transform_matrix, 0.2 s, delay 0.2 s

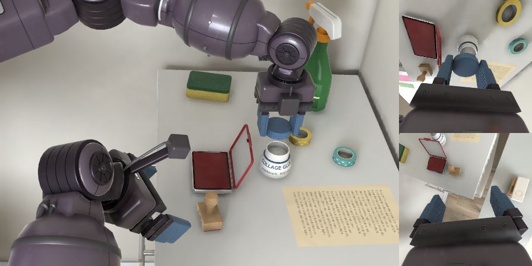R 708 -59 183, 57 42 -70, 46 -88 -15, 94. L 928 218 108, 0 0 -100, 100 5 0, 49. Camera 698 -688 816, 7 78 -63, 100 -4 6
right matrix: 0.681 0.457 0.571 0.708 0.234 -0.876 0.422 -0.059 0.693 -0.153 -0.704 0.183; gripper: 0.094
left matrix: -0.051 0.999 0.000 0.928 0.999 0.051 0.000 0.218 0.000 0.000 -1.000 0.108; gripper: 0.049

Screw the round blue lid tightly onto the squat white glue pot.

right matrix: 0.680 0.459 0.572 0.708 0.234 -0.875 0.423 -0.059 0.695 -0.153 -0.703 0.183
left matrix: -0.051 0.999 0.006 0.932 0.999 0.051 -0.004 0.217 -0.004 0.006 -1.000 0.090; gripper: 0.039
